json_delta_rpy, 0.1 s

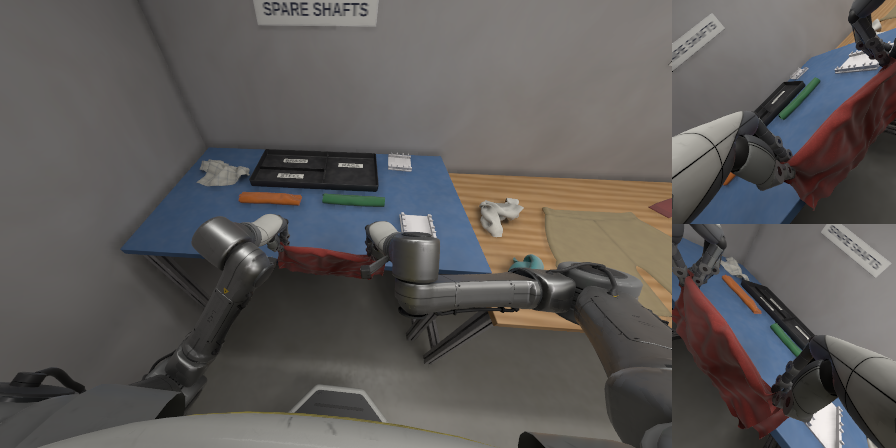R 494 -63 117, 17 0 -99, 94 31 16, 0, tips 17 38 133, 25 50 134, 7 52 136, -11 52 131. L 496 192 117, 17 0 -99, -95 28 -16, 0, tips 17 -43 135, 26 -53 136, 7 -53 136, -11 -51 131. Base. Head 5 48. Camera 133 7 630, 66 6 -75, 9 -100 0

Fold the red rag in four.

{"right": {"position": {"x": 4.6, "y": -0.2, "z": -6.0}, "rotation": {"roll": -0.1, "pitch": 0.5, "yaw": 0.0}}, "left": {"position": {"x": 4.5, "y": 0.1, "z": -6.3}, "rotation": {"roll": 0.2, "pitch": 0.6, "yaw": 0.0}}}
